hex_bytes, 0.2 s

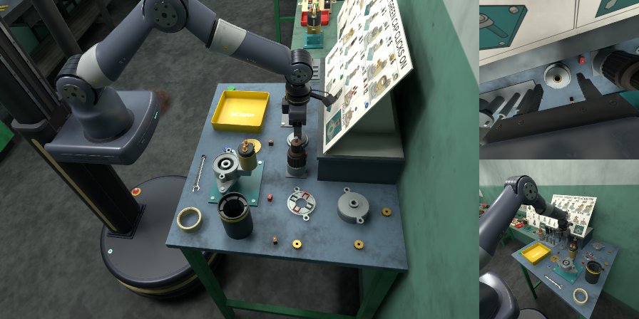R 73 735 711, -1 100 0, -16 0 -99, 70. Base. Camera 793, -11 76 64, 99 14 0

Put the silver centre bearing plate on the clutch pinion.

80A7F980D7FA7F281D5DF800800800
